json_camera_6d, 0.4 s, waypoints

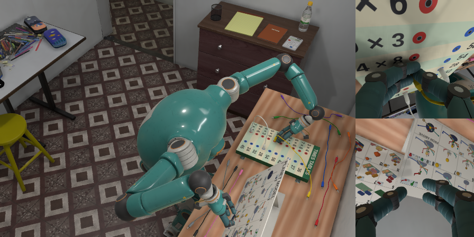R 185 342 1219, 50 63 60, -1 -68 73, 22, tips 0 -20 145, 12 19 147, -12 19 147. L 524 109 1823, -66 58 49, -34 35 -87, 0, tips 0 6 143, 12 0 144, -12 -9 145. Base. Camera 2193, 0 -69 -72
{"right": {"position": [0.185, 0.342, 1.219], "rotation": [-0.868, 0.371, 0.331, -0.014, -0.684, 0.730], "gripper": 0.022, "thumb": [0.000, -0.020, 0.145], "index": [0.012, 0.019, 0.147], "middle": [-0.012, 0.019, 0.147]}, "left": {"position": [0.524, 0.109, 1.823], "rotation": [0.674, 0.738, 0.031, -0.342, 0.348, -0.873], "gripper": 0.000, "thumb": [0.000, 0.006, 0.143], "index": [0.012, 0.000, 0.144], "middle": [-0.012, -0.009, 0.145]}, "base": [0.000, 0.000, 0.000]}

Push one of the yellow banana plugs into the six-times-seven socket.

{"right": {"position": [0.185, 0.341, 1.218], "rotation": [-0.867, 0.372, 0.331, -0.014, -0.683, 0.730], "gripper": 0.022, "thumb": [0.000, -0.020, 0.146], "index": [0.012, 0.019, 0.147], "middle": [-0.012, 0.019, 0.147]}, "left": {"position": [0.523, 0.109, 1.823], "rotation": [0.674, 0.738, 0.032, -0.340, 0.349, -0.873], "gripper": 0.015, "thumb": [0.000, 0.016, 0.145], "index": [0.012, -0.017, 0.147], "middle": [-0.012, -0.015, 0.146]}, "base": [0.000, 0.000, 0.001]}
